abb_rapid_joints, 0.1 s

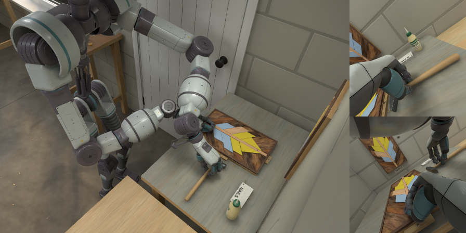R joints 23 11 -58 102 -48 -61 141, 608 167 890, 67 62 -40, 70 -71 7, 0, tips 25 51 133, 28 65 135, 9 56 81. L joints 75 21 -94 97 21 -71 78, 683 -101 883, 13 4 -99, -97 19 -12, 6, tips 21 -46 152, 34 -72 154, 9 -72 154. Torso joints 557. Base. Camera 787 -750 1897, -27 63 -73, 90 43 3
T_ROB_R: MoveAbsJ [22.9,10.8,-57.8,102.0,-48.1,-60.7,141.1], vmax, fine, tool0;
T_ROB_R: g_MoveTo 0.0;
T_ROB_R: Set_thumb [25.2,50.6,132.7];
T_ROB_R: Set_index [27.8,64.7,135.4];
T_ROB_R: Set_middle [8.9,55.7,80.9];
T_ROB_L: MoveAbsJ [74.7,21.2,-93.7,97.2,20.7,-71.2,78.2], vmax, fine, tool0;
T_ROB_L: g_MoveTo 6.4;
T_ROB_L: Set_thumb [20.8,-45.6,152.4];
T_ROB_L: Set_index [33.6,-72.4,153.9];
T_ROB_L: Set_middle [8.7,-72.3,154.3];
Set_torso [557.1];
Set_base [0.0,0.0,0.0];

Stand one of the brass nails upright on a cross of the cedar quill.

T_ROB_R: MoveAbsJ [22.9,10.8,-57.9,101.7,-48.6,-60.5,141.4], vmax, fine, tool0;
T_ROB_R: Set_thumb [24.8,53.4,131.7];
T_ROB_R: Set_index [28.5,62.2,134.0];
T_ROB_R: Set_middle [8.9,55.2,81.2];
T_ROB_L: MoveAbsJ [74.7,21.2,-93.7,97.2,20.6,-71.2,78.2], vmax, fine, tool0;
T_ROB_L: g_MoveTo 0.0;
T_ROB_L: Set_thumb [23.7,-76.8,138.4];
T_ROB_L: Set_index [30.6,-55.4,147.0];
T_ROB_L: Set_middle [7.5,-55.5,145.6];
